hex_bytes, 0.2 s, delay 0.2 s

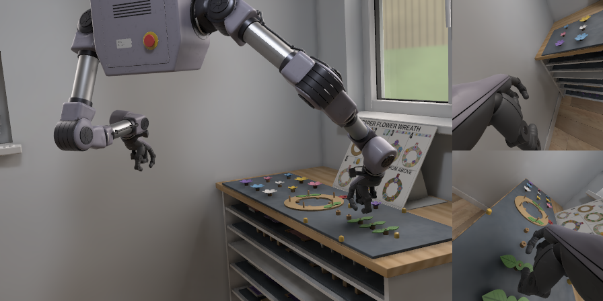R 377 473 1579, 1 100 0, -20 0 98, 15, tips 15 25 108, 23 67 110, 5 43 74, -11 40 66, -27 38 59. L -330 364 1962, 0 100 0, -30 0 -95, 33, tips 15 -14 111, 24 -79 112, 5 -44 74, -11 -40 66, -27 -38 59. Base. Camera 519, -1 16 99, 100 7 0

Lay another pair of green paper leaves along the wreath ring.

8027FC898800800800D9A800800800800800800800800800800800800800800800800800800800800800A83800800800800800800800800800800800800800800800800800800
